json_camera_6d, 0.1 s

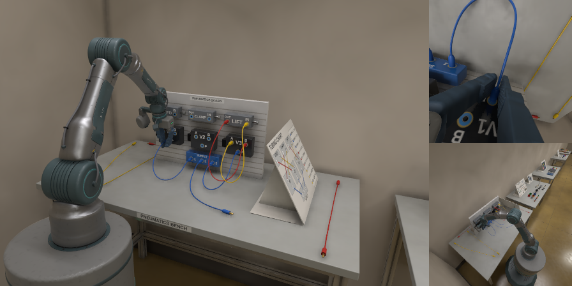R -235 7 1500, 7 85 52, -91 -15 38, 9. Base. Camera 593, 3 -95 -31
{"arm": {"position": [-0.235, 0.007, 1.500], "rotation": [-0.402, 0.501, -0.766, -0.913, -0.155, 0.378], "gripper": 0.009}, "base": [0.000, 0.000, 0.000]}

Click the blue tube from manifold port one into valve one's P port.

{"arm": {"position": [-0.232, 0.004, 1.507], "rotation": [-0.392, 0.507, -0.768, -0.917, -0.152, 0.369], "gripper": 0.000}, "base": [0.000, 0.000, 0.000]}
